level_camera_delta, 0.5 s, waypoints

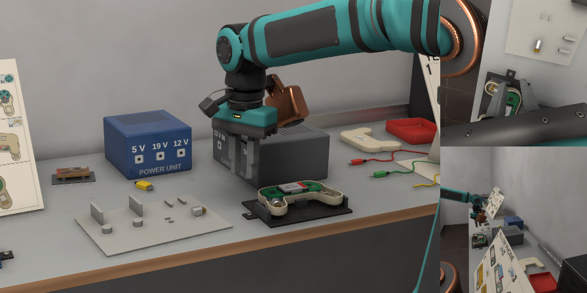R 45 446 1201, 0 100 1, -81 0 58, 24. Camera 542, 0 32 95, 100 -1 0

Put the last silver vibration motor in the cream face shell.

R449510500500428500500
